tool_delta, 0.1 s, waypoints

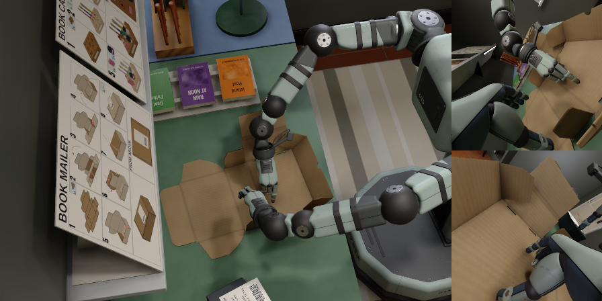R 26 1640 952, 0 100 -2, 10 -2 -99, 52, tips 17 -6 103, 13 80 106, 5 37 63, -9 33 55. L -29 1538 825, -27 95 18, 24 25 -94, 73, tips 13 3 105, 18 -82 105, 3 -83 105, -10 -84 102. Base. Camera 1653, -6 83 55, 100 7 0

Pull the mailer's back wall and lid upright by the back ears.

R503496520505501501498t501500500i498499500m500500500r500500501 L501510513504500500482t499490500i500510500m500511500r500511500 B500500500
